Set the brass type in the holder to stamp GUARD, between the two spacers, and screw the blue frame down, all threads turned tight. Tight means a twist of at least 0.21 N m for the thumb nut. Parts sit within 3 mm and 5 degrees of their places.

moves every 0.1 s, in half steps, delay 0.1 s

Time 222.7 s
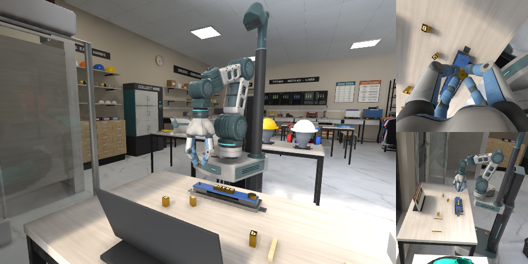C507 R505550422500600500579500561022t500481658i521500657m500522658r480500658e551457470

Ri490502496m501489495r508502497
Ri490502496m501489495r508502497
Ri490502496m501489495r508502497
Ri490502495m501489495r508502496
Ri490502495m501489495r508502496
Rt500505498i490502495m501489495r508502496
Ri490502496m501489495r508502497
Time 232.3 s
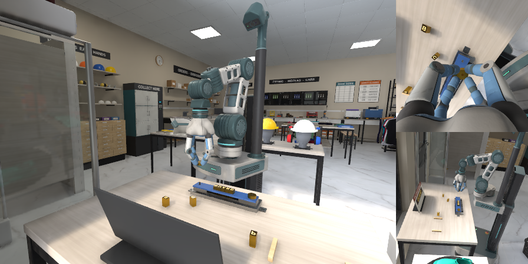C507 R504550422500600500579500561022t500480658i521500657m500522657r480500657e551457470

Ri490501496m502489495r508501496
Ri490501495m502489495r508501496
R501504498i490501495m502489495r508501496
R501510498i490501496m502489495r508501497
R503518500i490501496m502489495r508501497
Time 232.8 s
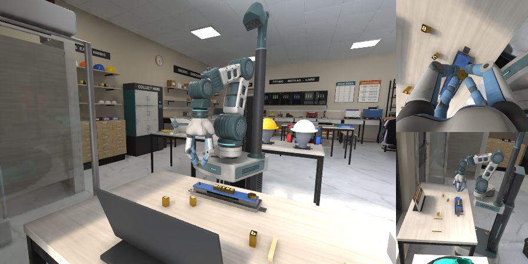C507 R504550422500600500579500561022t500480658i521500657m500522657r480500657e551457470

R500524500i490501496m502489495r508501497
R500526500i490501495m502489495r508501496
R500526500i490501495m502489495r508501496e495494487
R500522500i490501495m502489495r508501496e498496486
R500516500i490501496m502489495r508501496e497498490
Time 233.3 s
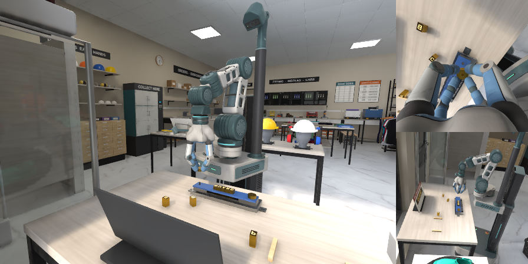C507 R505557422500600500579500561022t500480658i521500657m500522657r480500657e549456466

R500510500i490501496m502489495r508501496e496498495
R500508500i490501496m502489495r508501497
R500506500i490501496m502489495r508501497
R500506500i490501496m502489495r508501497
Ri490501495m502489495r508501496
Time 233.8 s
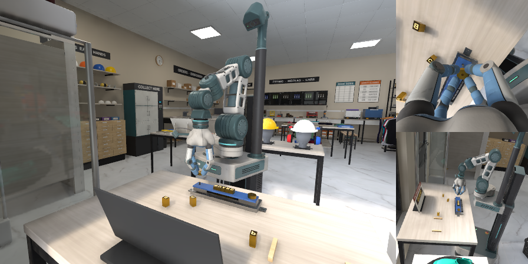C507 R505559422500600500579500561022t500480658i521500657m500522657r480500657e548456465

Ri490501495m502489495r508501496
Ri490501495m502489495r508501496
Ri490501496m502489495r508501497
Ri490501496m502489495r508501497
R500496500i490501496m502489495r508501497
R500488500i490501495m502489495r508501496
R500476500i490501495m502489495r508501496
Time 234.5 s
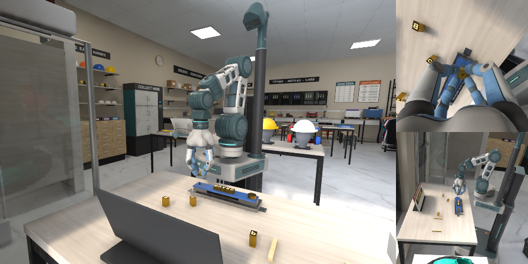C507 R505559422500600500579500561022t500480658i521500657m500522657r480500658e548456466

R499466502i490501495m502489495r508501496
R499460502i490501496m502489495r508501496
R500464500i490501496m502489495r508501497
R500474500i490501496m502489495r508501497
Ri490501496m502489495r508501497
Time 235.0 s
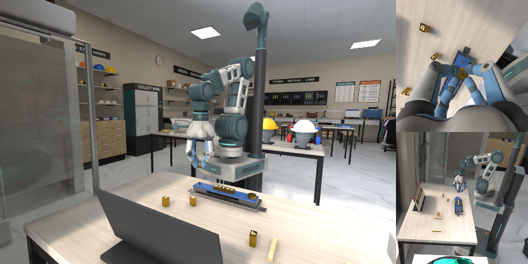C507 R505551422500600500579500561022t500480658i521500657m500522657r480500657e551457469

R500496500i490501495m502489495r508501496
Ri490501495m502489495r508501496
Ri490501495m502489495r508501496
Ri490501496m502489495r508501497
Ri490501496m502489495r508501497
Ri490501496m502489495r508501497
Ri490501496m502489495r508501496
Ri490501496m502489495r508501496
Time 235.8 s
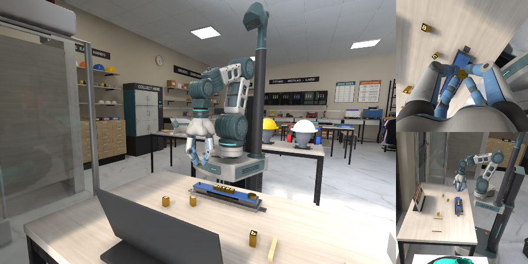C507 R505550422500600500579500561022t500480658i521500657m500522657r480500658e552457469

Ri490501496m502489495r508501496
Ri490501495m502489495r508501496
Ri490501495m502489495r508501497
R498502499i490501495m502489495r508501497
R497506500i490501496m502489495r508501497
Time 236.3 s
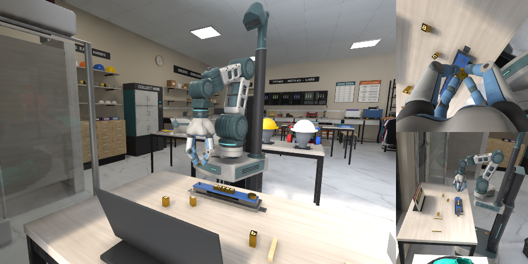C507 R505550422500600500579500561022t500480658i521500657m500522657r480500657e552457469

R497514500i490501496m502489495r508501496
R498522499i490501496m502489495r508501496
R500526500i490501496m502489495r508501496
R500528500i490501496m502489495r508501497
R500524500i490501496m502489495r508501497
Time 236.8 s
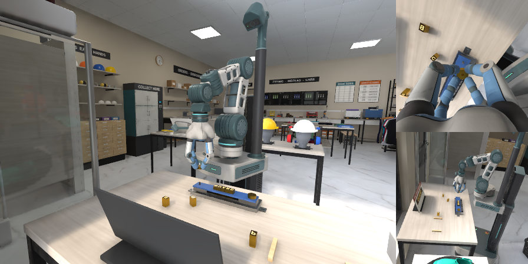C507 R505554422500600500579500561022t500480658i521500658m500522657r480500657e550456468

R500518500i489501495m502489495r508501497
R500512500i490501495m502489495r508501496
R499510502i490501495m502489495r508501496
R499508502i490501496m502489495r508501496
R500506500i490501496m502489495r508501497
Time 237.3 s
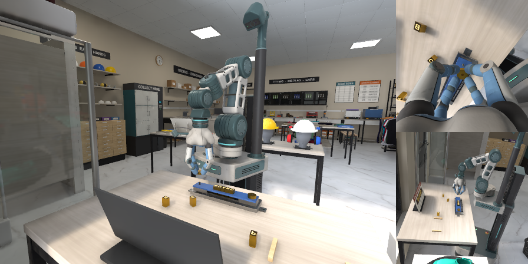C507 R504559422500600500579500561022t500480658i521500657m500522657r480500657e548456466

Ri490501496m502489495r508501497
R500502500i490501495m502489495r508501496
Ri490501495m502489495r508501496
Ri490501495m502489495r508501496
Ri490501496m502489495r508501497
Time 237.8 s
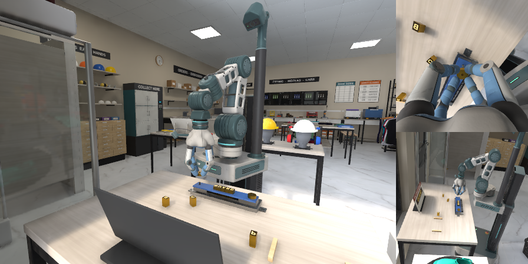C507 R504560422500600500579500561022t500480658i521500657m500522657r480500657e547456465

R500498500i490501496m502489495r508501497
R500492500i490501496m502489495r508501497
R500482500i490501495m502489495r508501496
R500470500i490501495m502489495r508501496
R500460500i490501495m502489495r508501496
R500462500i490501496m502489495r508501496
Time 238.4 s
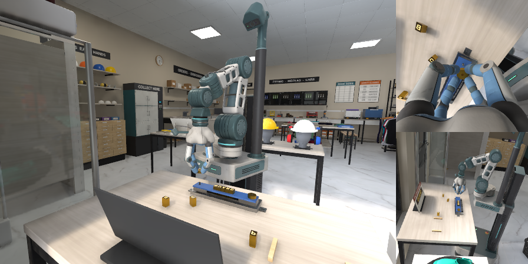C507 R504556422500600500579500561022t500480658i521500657m500522657r480500657e549456467

R500470500i490501496m502489495r508501496
R500482500i490501496m502489495r508501497
Ri490501495m502489495r508501496
R499498502i490501495m502489495r508501496
Ri490501495m502489495r508501496
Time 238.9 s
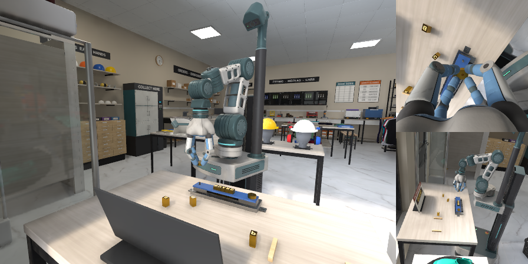C507 R505550422500600500579500561022t500480658i521500657m500522657r480500657e551457469

Ri490501496m502489495r508501497
Ri490501496m502489495r508501497
Ri490501496m502489495r508501497
Ri490501495m502489495r508501496
Ri490501495m502489495r508501496
Ri490501495m502489495r508501496
Ri490501496m502489495r508501497
Ri490501496m502489495r508501497
Ri490501496m502489495r508501497
R502504501i490501495m502489495r508501496
R502510501i490501495m502489495r508501496
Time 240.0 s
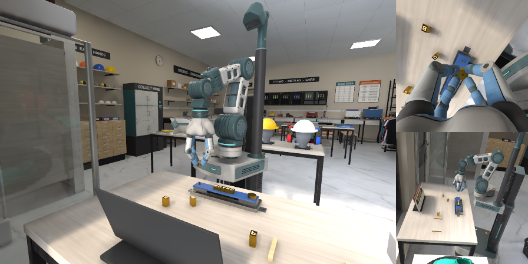C507 R504550422500600500579500561022t500480658i521500657m500522657r480500657e551457469

R502518501i490501495m502489495r508501496
R500524500i490501495m502489495r508501496
R499528502i490501496m502489495r508501497
R499526502i490501496m502489495r508501497
R500522500i490501496m502489495r508501497
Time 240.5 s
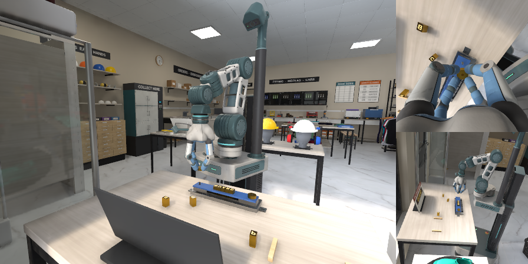C507 R505555422500600500579500561022t500480658i521500657m500522657r480500657e549457468

R500516500i490501495m502489495r508501496
R500510500t500506497i493500497m500493497r508500496
R500508500m500499500e503498492
R500506500t500501502i503500504m500504504r498500503e504498491
R501504498t500499503e501498496
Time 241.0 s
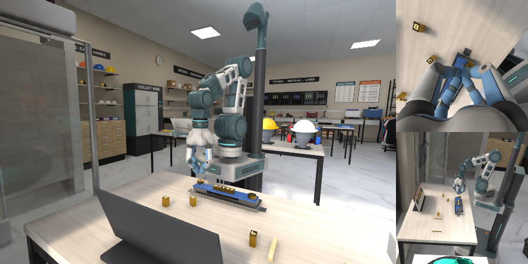C507 R505559422500600500579500561008t500487655i513500655m500514654r487500654e548456465

Rt500501502i501500503m500501503r499500503e498498499
R500502500t500504500i497500501m500498501r502500501
Rt500505500i496500500m500496501r504500501
Rt500505500i495500500m500496500r504500500
Rt500505500i495500500m500495500r505500500
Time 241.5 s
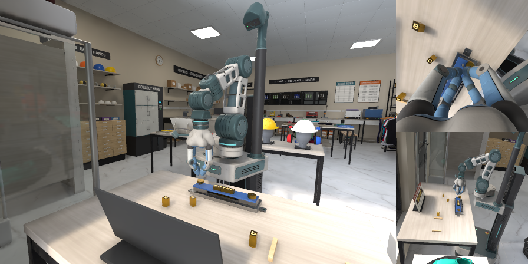C507 R505559422500600500579500561005t500489658i513500658m500513658r487500658e548456465

R500500500500502500500t500497500i503500500m500503500r497500500
R500500503500514500500t500484499i515500499m500515500r485500499
R499502504500530500500i517500499m500517500r483500499e509498491
R501502508500556500500t500485499e516494484
R503504510500580500500
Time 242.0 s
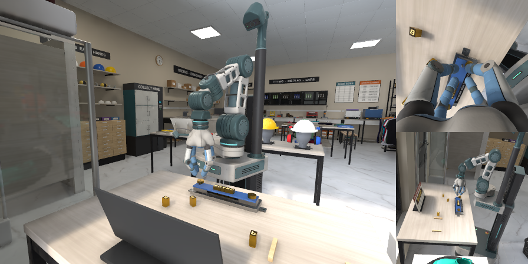C507 R505560422500600500588500548031t500476658i526500658m500526658r474500658e549456464

R502504511500594500500t500496500r498500500e515496489
R499504512500596500500m500501499e513500492
R504504512500596500500
R500504510500598500500
R498504510500598500500
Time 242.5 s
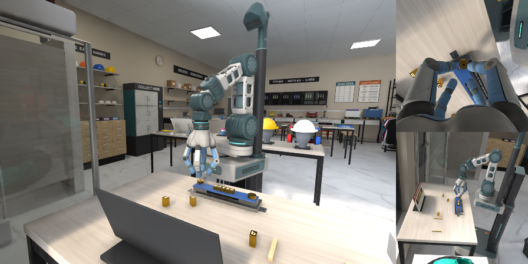C507 R505561425500600500591500458040t500470658i530500658m500529657r470500658e552455462

R502504511500594500500
R503502510500574500500
R500502507500550500500
R499502504500526500500
hold
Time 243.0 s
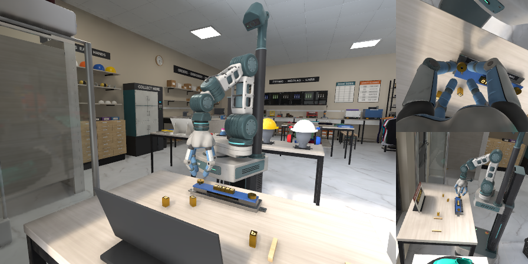C507 R506562428500600500553500415040t500470658i530500658m500530657r470500658e553455463

hold
hold
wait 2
R500506500
R500516500
R497530500
